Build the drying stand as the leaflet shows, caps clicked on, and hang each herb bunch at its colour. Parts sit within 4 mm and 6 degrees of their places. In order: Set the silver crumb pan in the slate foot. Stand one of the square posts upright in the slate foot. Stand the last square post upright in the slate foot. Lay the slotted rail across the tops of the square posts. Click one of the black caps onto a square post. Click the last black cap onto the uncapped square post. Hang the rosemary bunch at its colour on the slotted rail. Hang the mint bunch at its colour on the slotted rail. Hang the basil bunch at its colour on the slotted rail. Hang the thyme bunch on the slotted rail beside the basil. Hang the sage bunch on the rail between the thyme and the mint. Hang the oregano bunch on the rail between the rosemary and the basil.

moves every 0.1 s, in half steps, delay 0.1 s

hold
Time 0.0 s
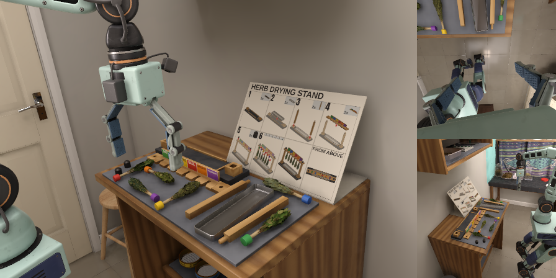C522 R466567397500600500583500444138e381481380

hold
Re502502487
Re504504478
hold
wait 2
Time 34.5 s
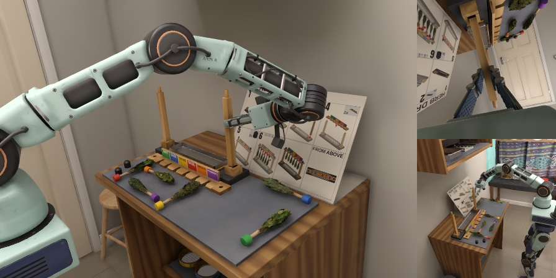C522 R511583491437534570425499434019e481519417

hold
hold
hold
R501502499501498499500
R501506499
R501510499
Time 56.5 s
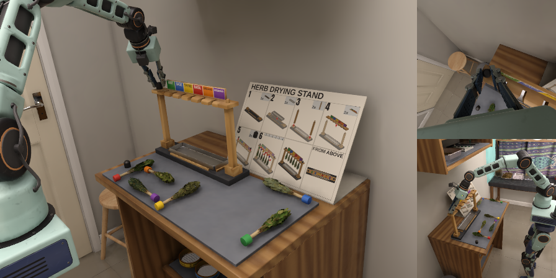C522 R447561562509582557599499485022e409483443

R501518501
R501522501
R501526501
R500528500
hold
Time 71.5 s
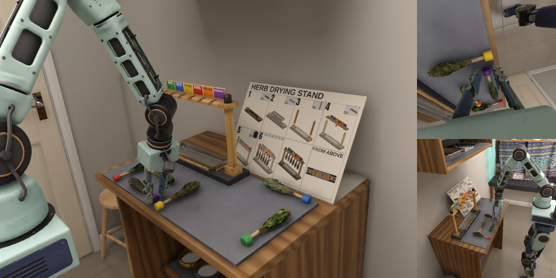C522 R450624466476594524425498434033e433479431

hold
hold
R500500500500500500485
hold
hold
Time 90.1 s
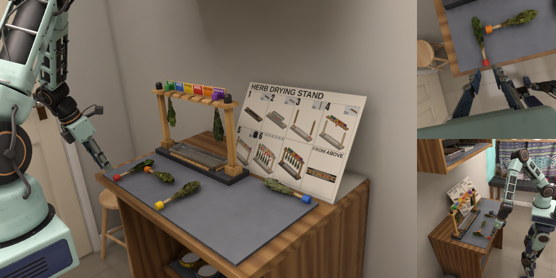C522 R404613501526594521567498426034e422481439

hold
hold
R503508503
R506518505500502500500
R509530508
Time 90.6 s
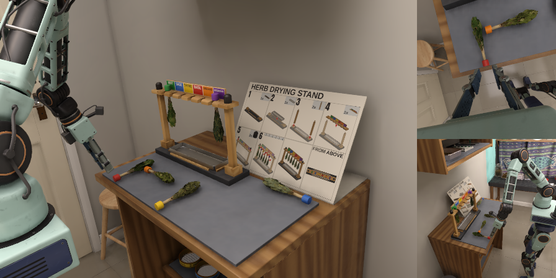C522 R404614501526594521567498426034e422481439

R510538509500502500500
R512538511
R510536509
R507526507
R503514503
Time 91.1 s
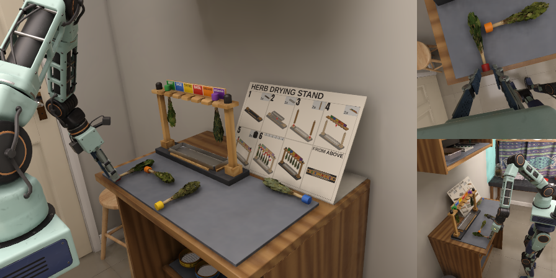C522 R407624504526594521566498425034e423488446

R501506501
hold
hold
R500500500500500500483
hold
hold
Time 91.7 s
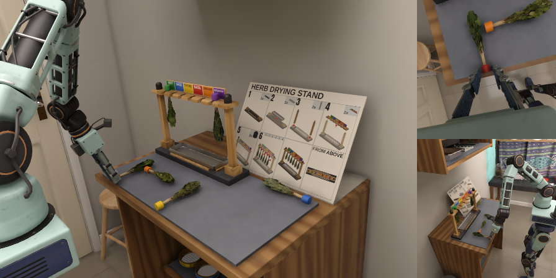C522 R407625504526594521566498425032e423489447

hold
hold
hold
R500494500
R500484500500502500500
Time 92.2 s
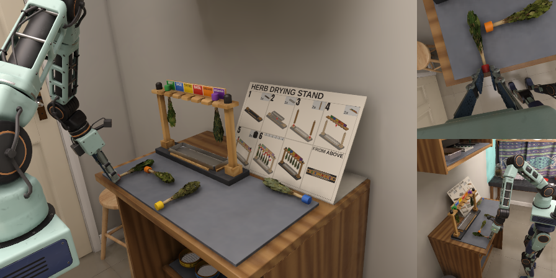C522 R407625504526594521566498425020e423489447

R501474499503506500500
R503464500506512500500
R506454500511522500500
R510446498517534499500
R514442499521544501500
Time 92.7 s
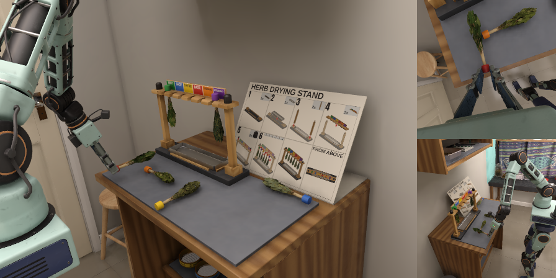C522 R408615504529593523556503417020e421484442

R520444499526552502500
R527448498531556502500
R531448499534556501500
R534450499535556503500
R538452500537556504500
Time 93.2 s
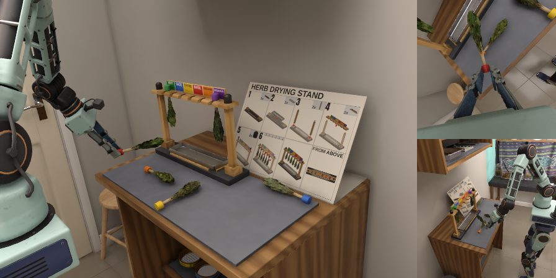C522 R416599504542585532505533406020e413473430

R540456498538554506500
R540456498540554507500
R544456500541552508500
R547458500543550507500
R545460501544550508500
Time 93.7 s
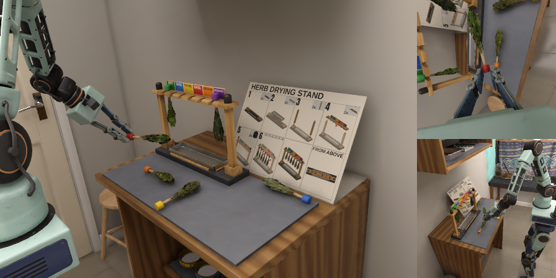C522 R426588504553576538464561429020e410469424

R545462501546548509500
R547462502549546509500
R550462502550546511500
R550464502551544512500
R550466502551540512500
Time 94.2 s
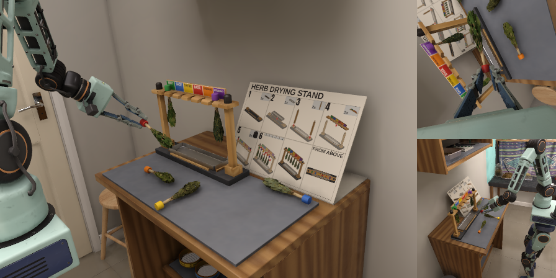C522 R439578504564564543436575483020e409466419

R550466505554538512500
R550468508554538512500
R551470509554536515500
R551472509557534515500
R553474511557532515500
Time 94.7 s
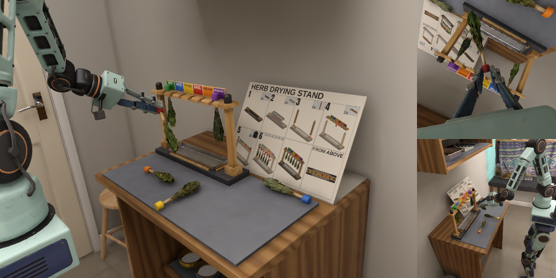C522 R453569506573549548432559543020e410466418

R552476515557528515500
R550480519557526515500
R549484521554524515500
R539488520546520512500
R529492516537514510500
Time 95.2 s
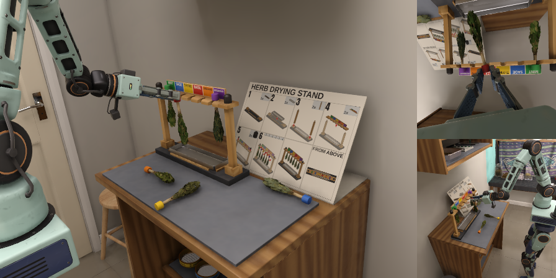C522 R467563512580534550443514581020e415469424

R520494511527510506500
R513496507516506504500
R504498504507502501500
hold
hold
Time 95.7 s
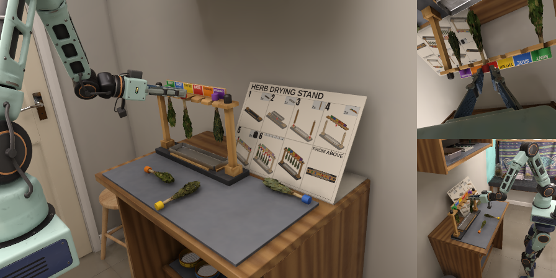C522 R470562514581529550447500585020e417471426

R504502504
R507500510
R515500516
R521500522499500499500
R526502524
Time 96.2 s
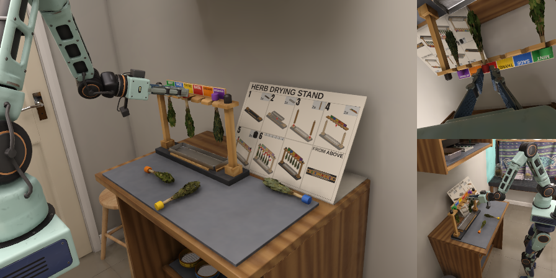C522 R473562516581529550447501585020e418472427

R528500523
R523502519
R516502515
R509504508
R503504503
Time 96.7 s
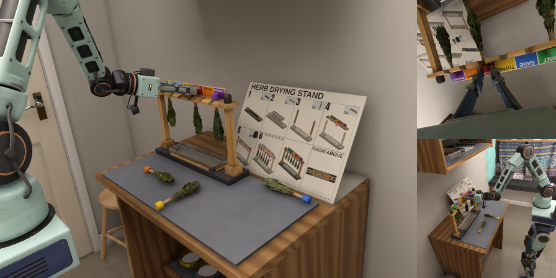C522 R479563522582529550447501585020e420474430

hold
hold
hold
R500502500500500500511
R499502499
R494500497
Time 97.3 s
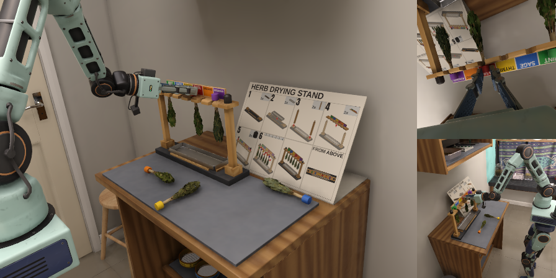C522 R479564521582529550447501585024e421475431

R487494493
R477494484497504503500
R468494473495510506503
R456496456493518513500
R448502441491526519500
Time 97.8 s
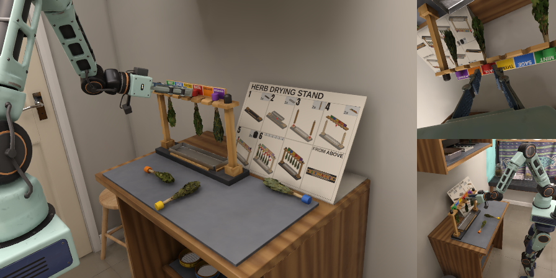C522 R473562517583533545452502587034e418473429

R445514424487534526500
R445530412484538535500
R451542403485534540500
R458552401486528542500
R465562400488518543500
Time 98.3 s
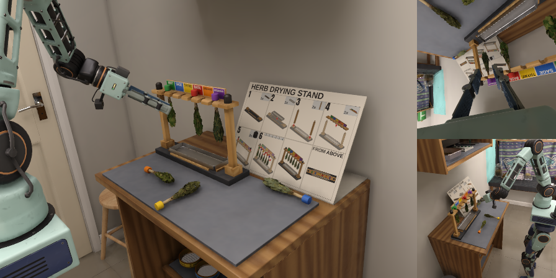C522 R459569494578560516478503597034e413467420

R470572399489506544500
R476576402489492544500
R481578409488480543500
R485584418489470541500
R489586427487462540500
